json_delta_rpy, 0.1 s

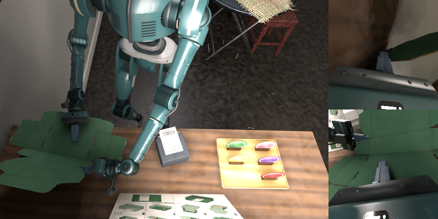R 499 -156 15, 89 39 -22, 40 -92 1, 0. L 621 -47 48, 28 -91 -31, 10 -29 95, 0. Base. Camera 755 300 939, -50 -12 -86, -30 95 5

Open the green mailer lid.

{"left": {"position": {"x": -7.1, "y": -0.5, "z": 4.2}, "rotation": {"roll": -1.3, "pitch": -0.4, "yaw": -2.8}, "grip": 0.05}}
